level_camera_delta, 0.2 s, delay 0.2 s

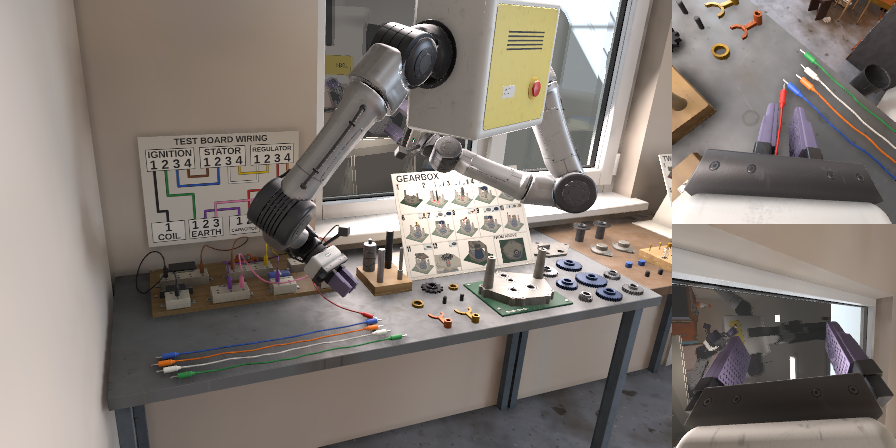R 165 226 1446, -75 -48 46, 10 -76 -64, 94. L 43 589 1148, 70 54 -46, -55 1 -84, 17. Base. Camera 1411, 1 35 94, 100 -3 0

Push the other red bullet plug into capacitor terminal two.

R500500500 L540525473499501501500 B500500500
